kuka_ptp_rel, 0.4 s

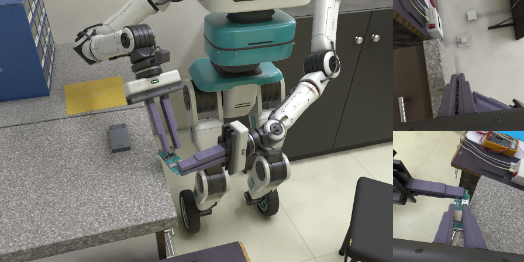R joints -14 54 17 133 -124 79 12, 425 -345 67, 55 14 -82, 26 -97 0, 16. L joints 38 -12 -67 49 -27 22 -34, 476 -328 35, 26 -97 0, 0 0 100, 3. Torso joints 342. Camera 1064 -457 581, -78 21 -59, 27 96 -1

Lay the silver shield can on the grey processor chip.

R: PTP_REL {A1 -0.62, A2 -0.67, A3 -0.84, A4 -0.61, A5 -1.18, A6 -1.16, A7 -0.60}
R: GRIP(13.6)
L: GRIP(0.0)
